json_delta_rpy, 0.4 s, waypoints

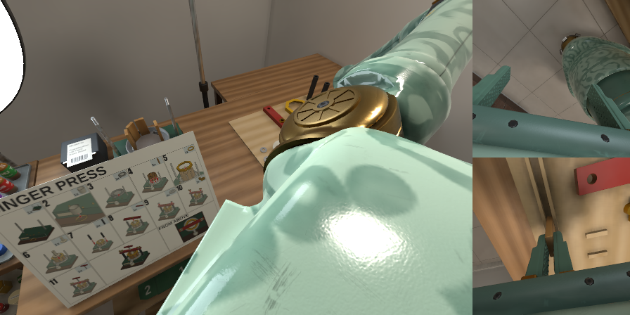R 31 -701 900, 0 0 -100, 82 -58 0, 9. L 154 336 781, -1 0 -100, 0 -100 0, 110. Base. Head -63 51. Camera 87 -68 1408, 29 -57 -77, -89 -46 0

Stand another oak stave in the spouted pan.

{"right": {"position": {"x": 1.0, "y": 0.4, "z": 13.6}, "rotation": {"roll": -0.1, "pitch": 0.0, "yaw": 0.0}, "grip": 0.00}, "base": {"forward": -0.1, "left": -0.1, "turn_left": 0.0}}
